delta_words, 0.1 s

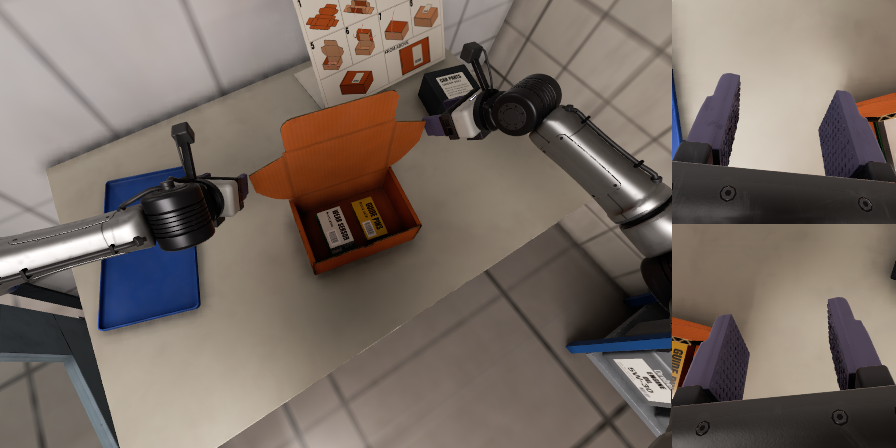R 213 499 460, -48 71 52, 73 0 68, 56. L -203 500 302, 2 71 71, 100 0 -2, 56. Base. Head -6 66. Camera 677, 0 91 41, 100 0 0

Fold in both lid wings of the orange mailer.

R left 3 away 2 L away 3 B500500500
